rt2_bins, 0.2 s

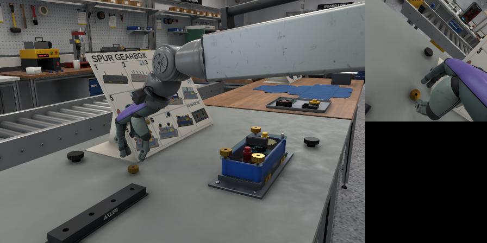R 883 178 898, 0 0 -100, 96 29 0, 34, tips 15 23 122, 23 72 123, 7 72 123, -9 31 78, -18 32 70. Base. Camera 304 483 1137, 77 -59 -25, -62 -79 -2

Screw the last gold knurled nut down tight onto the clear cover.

0 128 128 123 128 128 128 161 128 128 128 128 128 128 128 128 128 128 128 128 128 128 128 128 128 128
